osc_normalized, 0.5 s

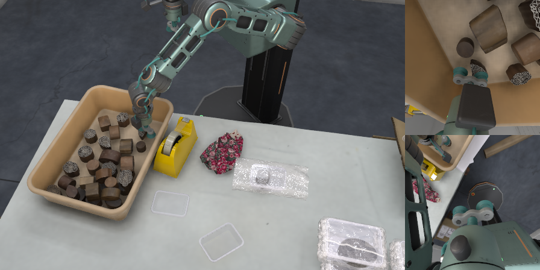R 450 90 324, 0 0 -100, 0 -100 0, 40. L 649 182 39, 0 -2 -100, 18 -98 2, 0. Camera 994 1013 1115, -36 -51 -78, -81 58 0

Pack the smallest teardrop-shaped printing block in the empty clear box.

[0.000, 0.000, 0.000, 0.000, 0.000, 0.000, -1.00, -0.003, 0.092, 0.636, 0.004, 0.000, 0.020, 1.00]
